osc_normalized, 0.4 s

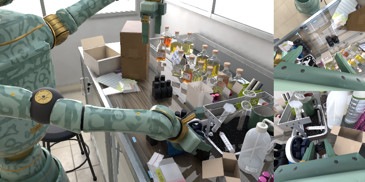R 727 126 67, 52 57 -63, 73 -68 -1, 33. L 466 330 321, 0 0 -100, 0 100 0, 110. Camera 771 -467 590, -36 78 -51, 91 42 0

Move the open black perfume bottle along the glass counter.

[0.000, 0.006, -0.001, 0.002, 0.003, 0.002, 1.00, 0.000, 0.000, 0.000, 0.000, 0.000, 0.000, -1.00]
